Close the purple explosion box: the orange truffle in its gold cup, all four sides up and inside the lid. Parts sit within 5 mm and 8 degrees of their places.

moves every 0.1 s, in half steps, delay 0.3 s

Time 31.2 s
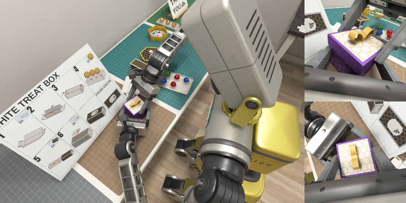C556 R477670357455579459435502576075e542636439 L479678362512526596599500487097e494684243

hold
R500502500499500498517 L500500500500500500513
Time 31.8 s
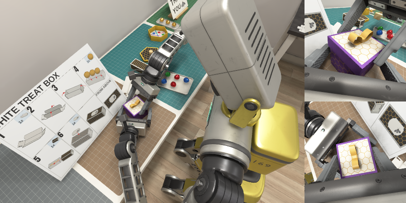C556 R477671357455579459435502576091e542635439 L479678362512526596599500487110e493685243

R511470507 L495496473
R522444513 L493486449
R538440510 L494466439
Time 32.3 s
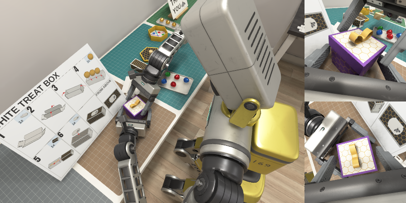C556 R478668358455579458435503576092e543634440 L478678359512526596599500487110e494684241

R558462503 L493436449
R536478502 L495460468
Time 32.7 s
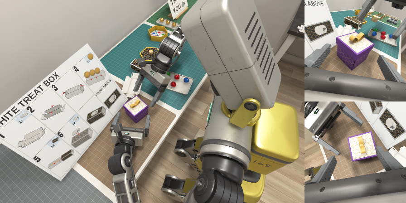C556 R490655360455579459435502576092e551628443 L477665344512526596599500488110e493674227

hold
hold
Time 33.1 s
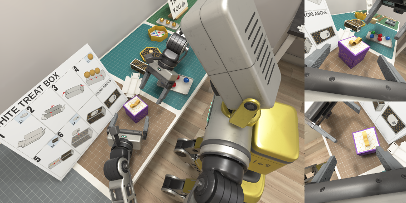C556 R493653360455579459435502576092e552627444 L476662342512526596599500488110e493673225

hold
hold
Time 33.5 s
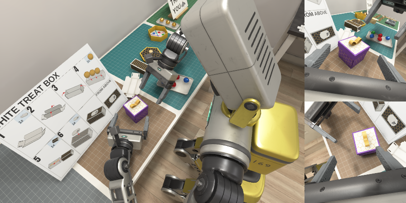C556 R493653360455579459435502576092e552627444 L476662342512526596599500488110e493673225

hold
hold
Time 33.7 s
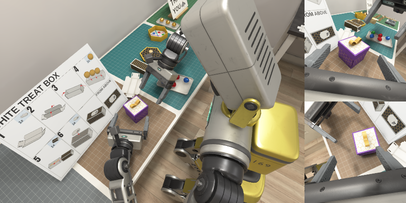C556 R493653360455579459435502576092e552627444 L476662342512526596599500488110e493673225

hold
hold
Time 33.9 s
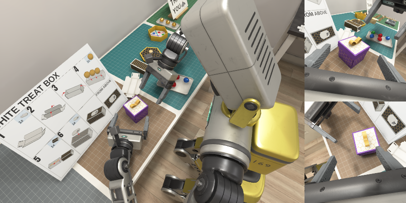C556 R493653360455579459435502576092e552627444 L476662342512526596599500488110e493673225

done
